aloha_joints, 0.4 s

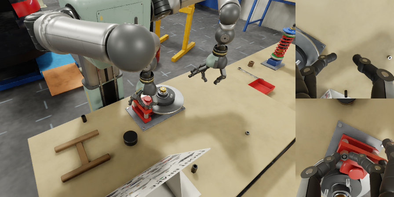R joints 100 -6 -109 131 -69 -5 23, 245 27 125, 0 -1 -100, -93 -36 0, 13, tips 0 -17 145, 23 78 145, 0 14 146, -23 78 145. L joints 126 69 -130 133 -79 5 -6, 377 344 193, 0 2 -100, 92 40 0, 31, tips 0 25 145, 23 -102 129, 0 -23 147, -23 -103 129. Torso joints 797. Base. Camera 686 -373 707, -54 50 -67, 67 74 1
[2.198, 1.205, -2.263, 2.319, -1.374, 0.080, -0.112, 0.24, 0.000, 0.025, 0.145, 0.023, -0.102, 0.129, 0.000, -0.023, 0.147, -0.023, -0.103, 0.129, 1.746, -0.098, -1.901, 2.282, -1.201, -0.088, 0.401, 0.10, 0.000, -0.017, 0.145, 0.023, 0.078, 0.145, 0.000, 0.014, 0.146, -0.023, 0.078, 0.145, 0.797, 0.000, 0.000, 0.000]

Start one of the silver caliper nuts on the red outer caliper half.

[2.199, 1.206, -2.262, 2.319, -1.374, 0.080, -0.112, 0.25, 0.000, 0.025, 0.145, 0.023, -0.102, 0.129, 0.000, -0.024, 0.147, -0.023, -0.104, 0.128, 1.755, -0.102, -1.904, 2.285, -1.193, -0.085, 0.201, 0.13, 0.000, -0.019, 0.145, 0.023, 0.078, 0.145, 0.000, 0.017, 0.146, -0.023, 0.079, 0.145, 0.797, 0.000, 0.000, 0.000]
